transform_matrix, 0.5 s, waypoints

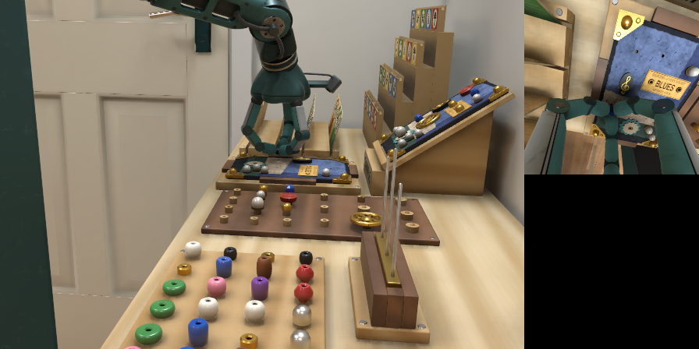R 325 48 23, 0 0 -100, -73 -69 0, 8, tips 0 -13 136, 11 6 137, -11 6 137. Base. Camera -111 -777 248, 42 86 -27, 90 -44 2
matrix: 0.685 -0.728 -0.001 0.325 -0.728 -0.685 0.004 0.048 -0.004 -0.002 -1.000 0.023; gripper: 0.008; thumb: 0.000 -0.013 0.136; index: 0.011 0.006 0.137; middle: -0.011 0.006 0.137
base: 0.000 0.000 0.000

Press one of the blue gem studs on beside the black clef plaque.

matrix: 0.685 -0.728 0.001 0.325 -0.728 -0.685 -0.004 0.048 0.003 0.002 -1.000 0.013; gripper: 0.000; thumb: 0.000 -0.012 0.136; index: 0.009 0.004 0.135; middle: -0.009 0.003 0.135
